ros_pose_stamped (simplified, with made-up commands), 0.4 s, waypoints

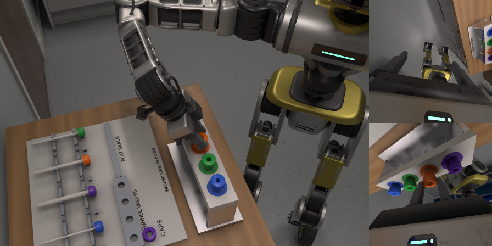R 331 -246 166, -21 45 -87, -91 -42 0, 32. L 307 149 382, 0 0 -100, 0 -100 0, 110. Base. Camera 848 -81 910, -57 -23 -79, -37 93 0
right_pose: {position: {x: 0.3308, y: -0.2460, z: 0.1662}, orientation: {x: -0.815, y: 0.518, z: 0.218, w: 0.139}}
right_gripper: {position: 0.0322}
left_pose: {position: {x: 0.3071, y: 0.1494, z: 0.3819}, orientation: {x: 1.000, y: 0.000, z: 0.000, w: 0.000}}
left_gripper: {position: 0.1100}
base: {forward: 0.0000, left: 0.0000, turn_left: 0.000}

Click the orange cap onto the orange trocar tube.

right_pose: {position: {x: 0.3301, y: -0.2463, z: 0.1587}, orientation: {x: -0.815, y: 0.519, z: 0.218, w: 0.139}}
right_gripper: {position: 0.0004}
left_pose: {position: {x: 0.3071, y: 0.1494, z: 0.3817}, orientation: {x: 1.000, y: 0.000, z: 0.000, w: 0.000}}
base: {forward: -0.0002, left: 0.0000, turn_left: 0.000}
